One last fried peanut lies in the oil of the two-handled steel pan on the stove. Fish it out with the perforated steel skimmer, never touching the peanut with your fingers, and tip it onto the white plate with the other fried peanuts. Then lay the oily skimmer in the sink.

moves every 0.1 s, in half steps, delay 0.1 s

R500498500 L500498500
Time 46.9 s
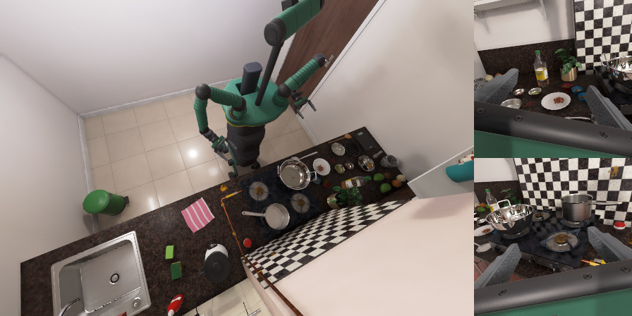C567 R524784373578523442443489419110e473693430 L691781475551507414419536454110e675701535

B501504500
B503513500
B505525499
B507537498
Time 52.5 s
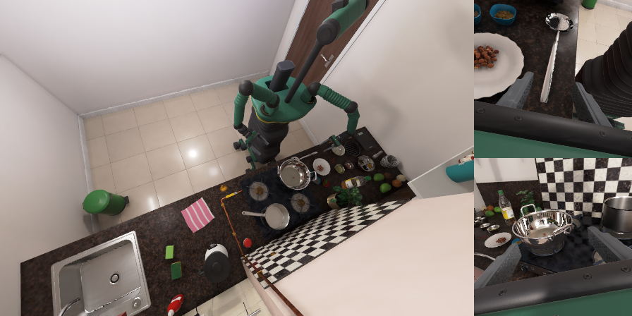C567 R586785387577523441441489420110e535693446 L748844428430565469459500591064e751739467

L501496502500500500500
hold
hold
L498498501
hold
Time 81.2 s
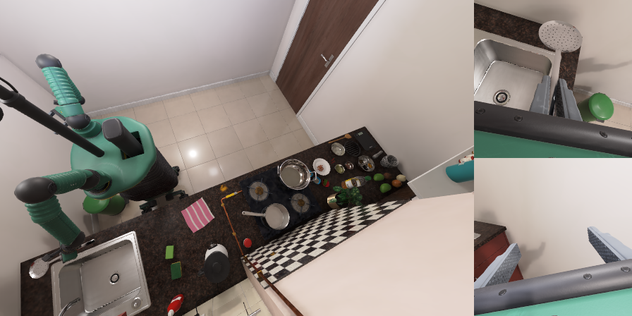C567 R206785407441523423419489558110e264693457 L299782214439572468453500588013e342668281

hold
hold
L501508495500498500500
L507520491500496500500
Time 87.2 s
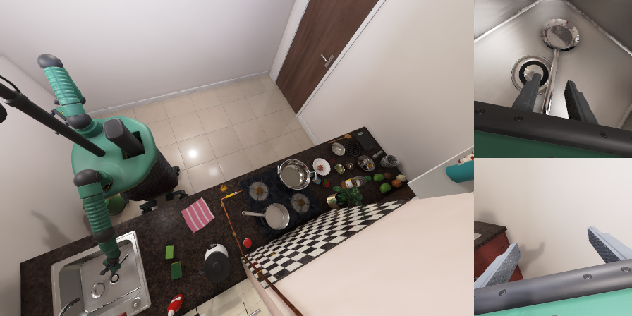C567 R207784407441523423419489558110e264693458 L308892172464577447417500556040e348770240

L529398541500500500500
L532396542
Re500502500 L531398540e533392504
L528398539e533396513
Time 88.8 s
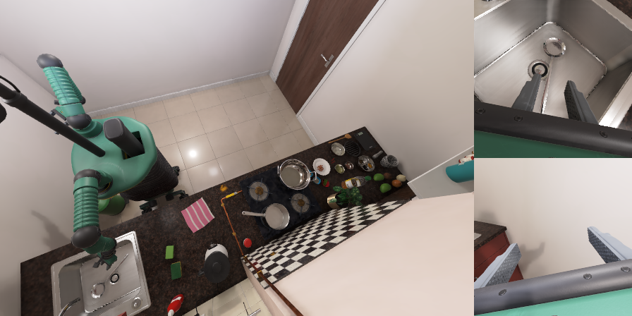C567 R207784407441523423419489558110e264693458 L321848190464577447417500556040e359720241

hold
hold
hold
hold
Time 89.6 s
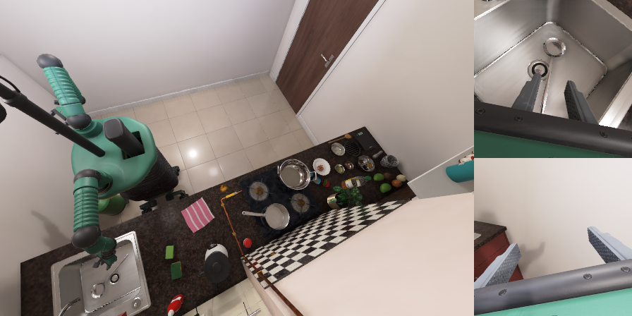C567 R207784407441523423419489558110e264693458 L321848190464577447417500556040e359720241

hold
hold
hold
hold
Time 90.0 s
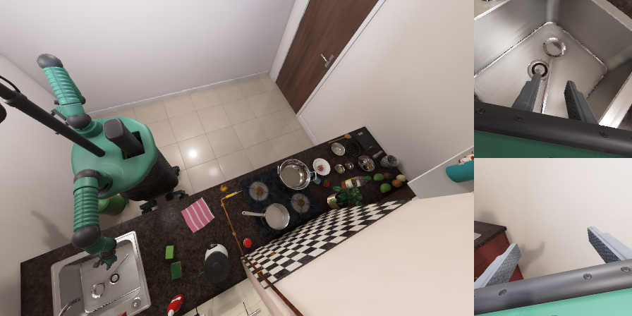C567 R207784407441523423419489558110e264693458 L321848190464577447417500556040e359720241

done
